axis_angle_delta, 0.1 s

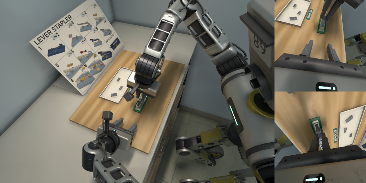R 409 -133 65, 13 -20 -97, 91 -37 20, 12. L 457 -18 47, -31 -76 -57, -92 38 0, 48. Base. Camera 377 280 607, 7 -63 -78, -100 -3 -6

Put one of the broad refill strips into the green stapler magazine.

right position: 0.0 0.0 -0.3; rotation: -0.14 0.58 0.80 0.1; gripper: 0.8
left position: 0.0 0.0 0.0
base: 0.0 0.0 0.0
